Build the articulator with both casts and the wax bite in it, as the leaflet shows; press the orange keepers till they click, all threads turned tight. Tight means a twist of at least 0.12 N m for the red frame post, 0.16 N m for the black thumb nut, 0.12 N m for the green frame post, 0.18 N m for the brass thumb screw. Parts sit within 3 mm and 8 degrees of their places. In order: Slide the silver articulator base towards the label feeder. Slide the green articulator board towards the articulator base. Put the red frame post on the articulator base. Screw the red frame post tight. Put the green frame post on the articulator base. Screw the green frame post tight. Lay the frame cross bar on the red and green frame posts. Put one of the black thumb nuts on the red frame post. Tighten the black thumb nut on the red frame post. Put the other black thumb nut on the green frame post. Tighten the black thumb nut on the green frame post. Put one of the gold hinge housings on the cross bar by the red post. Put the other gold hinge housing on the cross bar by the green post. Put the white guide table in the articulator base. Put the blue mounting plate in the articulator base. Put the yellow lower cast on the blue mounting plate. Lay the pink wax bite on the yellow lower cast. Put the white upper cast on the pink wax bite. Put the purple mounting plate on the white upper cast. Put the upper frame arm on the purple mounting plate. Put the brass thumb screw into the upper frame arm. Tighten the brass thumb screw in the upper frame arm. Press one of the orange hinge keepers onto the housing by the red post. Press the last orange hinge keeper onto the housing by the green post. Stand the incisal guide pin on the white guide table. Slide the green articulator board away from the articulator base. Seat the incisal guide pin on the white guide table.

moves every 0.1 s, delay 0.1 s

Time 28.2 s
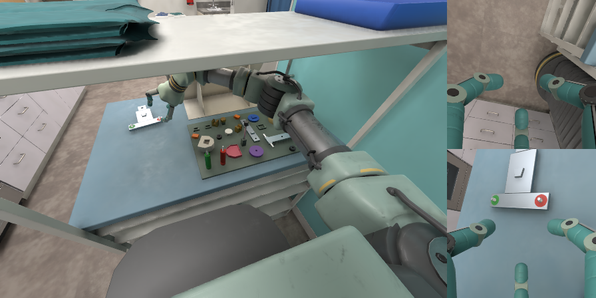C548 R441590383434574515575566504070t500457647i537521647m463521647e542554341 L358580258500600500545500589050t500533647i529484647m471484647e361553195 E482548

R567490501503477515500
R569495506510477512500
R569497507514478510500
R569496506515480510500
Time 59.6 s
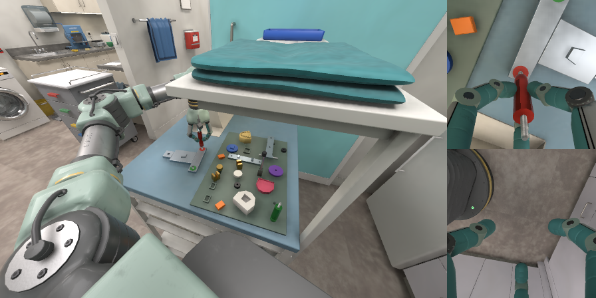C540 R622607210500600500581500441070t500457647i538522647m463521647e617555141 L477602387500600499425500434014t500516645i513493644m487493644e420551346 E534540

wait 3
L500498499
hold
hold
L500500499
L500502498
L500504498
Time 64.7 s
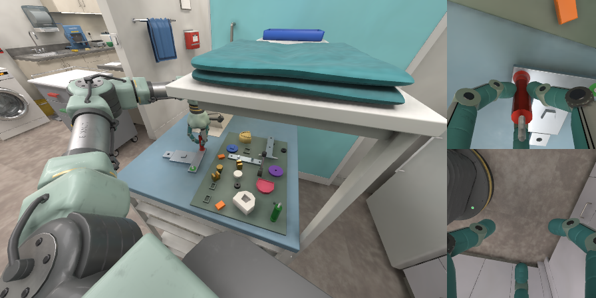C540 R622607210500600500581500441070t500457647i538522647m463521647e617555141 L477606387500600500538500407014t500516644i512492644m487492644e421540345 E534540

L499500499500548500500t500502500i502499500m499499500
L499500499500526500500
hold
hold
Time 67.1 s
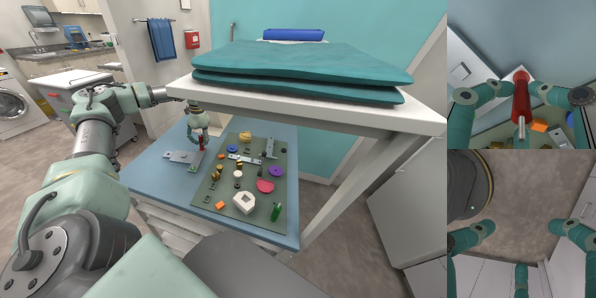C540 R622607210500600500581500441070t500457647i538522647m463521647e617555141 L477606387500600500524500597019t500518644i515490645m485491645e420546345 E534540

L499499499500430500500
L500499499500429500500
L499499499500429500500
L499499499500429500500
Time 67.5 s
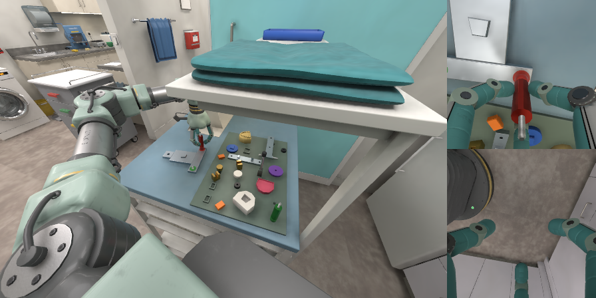C540 R622607210500600500581500441070t500457647i538522647m463521647e617555141 L477606387500600500446500584019t500518644i515490645m485491645e420548345 E534540

L499498500500430500500i501500500
L500499499500430500500
L500498500500430500500
L500499499500430500500t500500502i500501502m500500502e502504501
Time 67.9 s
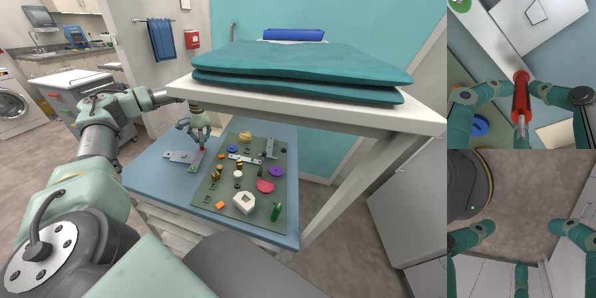C540 R622607210500600500581500441070t500457647i538522647m463521647e617555141 L477606387500600500402500519020t500518644i515490645m485491645e420551346 E534540

L499499499500430500500
L499499499500433500500t500499502i499501502m501501502
L499498499500452500500t500496500i496502500m503502500
L499498499500474500500t500498500i497502499m503502499
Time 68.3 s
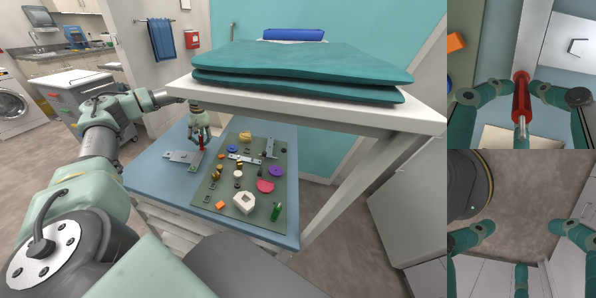C540 R622607210500600500581500441070t500457647i538522647m463521647e617555141 L477606387499600500418499443019t500517647i515491647m485491647e420552346 E534540

Lt500494497i492505496m508505496
L500499499t500491496i487507493m513508493
Lt500490495i486507492m513508492
hold
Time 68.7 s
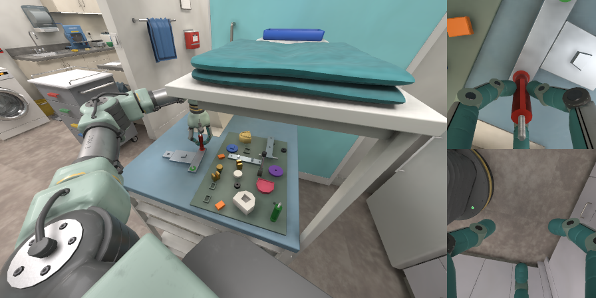C540 R622607210500600500581500441070t500457647i538522647m463521647e617555141 L477606387499600500426499432015t500515646i514493646m487492646e420553346 E534540

L500498499500512499500
L499498499500533499500
L499498499500553500500i488507493
L499498499501564500500
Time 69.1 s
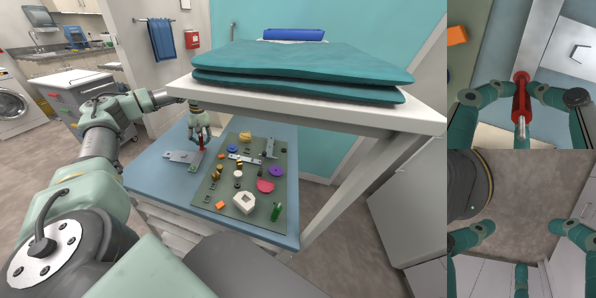C540 R622607210500600500581500441070t500457647i538522647m463521647e617555141 L477606387500600499414500449014t500515646i513492646m486493646e420553346 E534540

L500498499501568500500
L500498499500569500500
L500498499500569500500
L500498499500569500500
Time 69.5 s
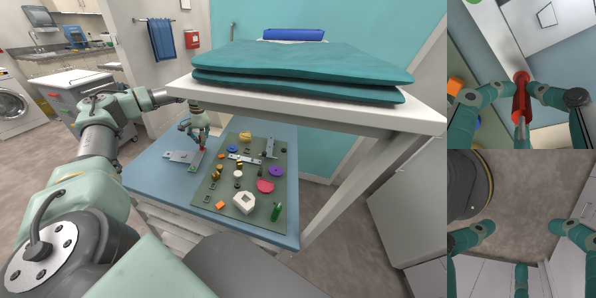C540 R622607210500600500581500441070t500457647i538522647m463521647e617555141 L477606387500600500403500524014t500515646i513492646m486493646e420551345 E534540

L500498499500569500500
L499498499500569500500
L499498499500569500500e502490500
L499498499500569500500
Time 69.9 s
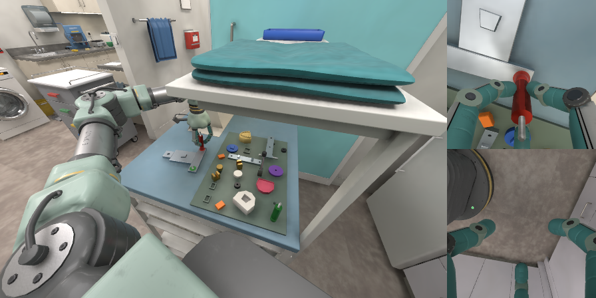C540 R622607210500600500581500441070t500457647i538522647m463521647e617555141 L477606387500600500449500586014t500515646i513492646m486493646e420549345 E534540

L500498499500570500500
L500498499500570500500i489508494m514506493
L500498499500569500500
L500498499500569500500
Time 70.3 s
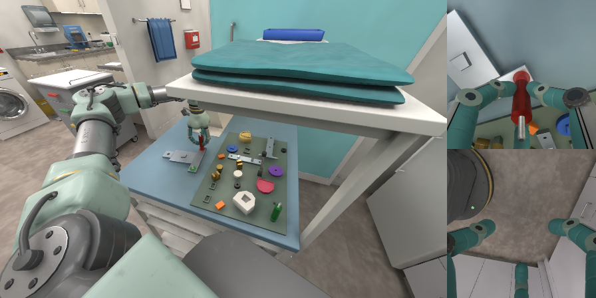C540 R622607210500600500581500441070t500457647i538522647m463521647e617555141 L477606387500600500527500596014t500515646i513492646m487493646e420546345 E534540

L499498499500569500500
L499498499500569499500
L499498499500569499500
L500498499500569500500
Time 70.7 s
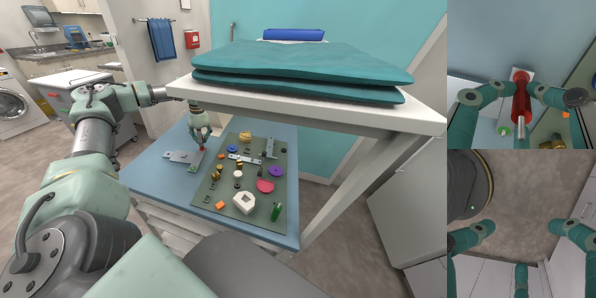C540 R622607210500600500581500441070t500457647i538522647m463521647e617555141 L477606387500600500588500548014t500515646i513492646m487493646e420545345 E534540

L500498499501570500500
L500498499501570500500
L499499499500569500500
L499499499500569500500e504490500
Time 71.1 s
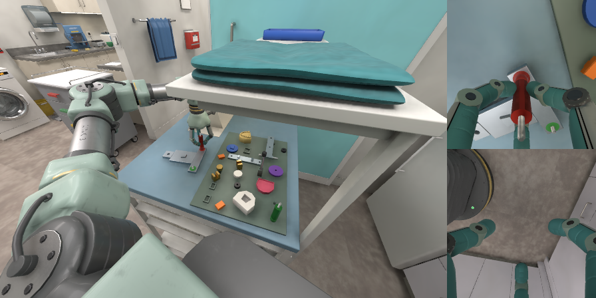C540 R622607210500600500581500441070t500457647i538522647m463521647e617555141 L477606387500600500596500471014t500515646i513492646m487493646e420543345 E534540

L500498499500569500500
L500498499500569500500
L500499499500569500500t500495498i494505497m507503497
L499499499500569500500t500501500i500501500m501500500
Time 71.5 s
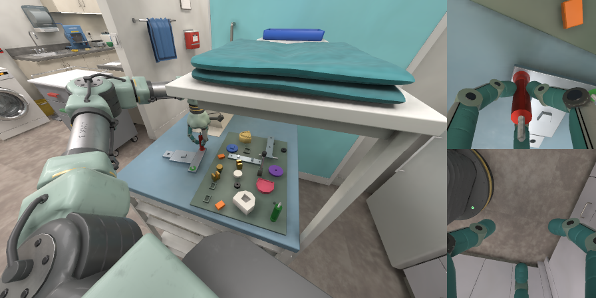C540 R622607210500600500581500441070t500457647i538522647m463521647e617555141 L477606387500600500546500411014t500515646i513492646m487493646e421540344 E534540

L499499499500558500500t500502500i501499500m499499500
L499499499500536500500t500503500i502499500m498499500
L500499499500516500500t500503500i503498500m497498500
Lt500503500i503499500
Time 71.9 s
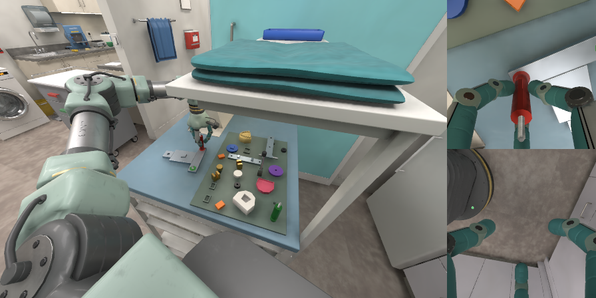C540 R622607210500600500581500441070t500457647i538522647m463521647e617555141 L477606387500600500488500401020t500518646i515491647m484492647e421539344 E534540

Li503499500m497498500
Lt500502500i503499500
L499498499500496500500
L499498499500478500500m499499500
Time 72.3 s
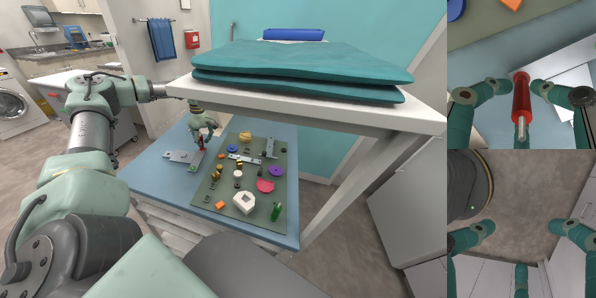C540 R622607210500600500581500441070t500457647i538522647m463521647e617555141 L477606387500600500486500401026t500521646i518489647m481490647e421539344 E534540

L499499499500457500500t500501500
L499499500500441500500
L499499500500434500500
L499499499500432500500
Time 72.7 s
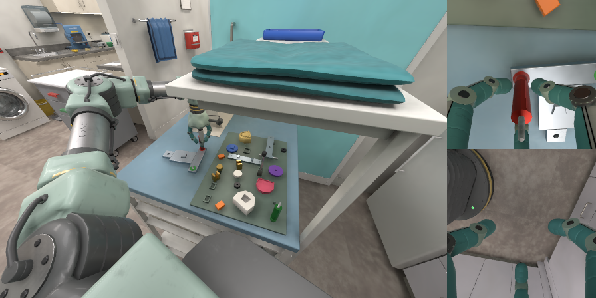C540 R622607210500600500581500441070t500457647i538522647m463521647e617555141 L477606387500600500533500406028t500522646i519489647m481489647e421540345 E534540

L499499499500432500500
L499499499500432500500
L499499499500432500500
L499499499500432500500
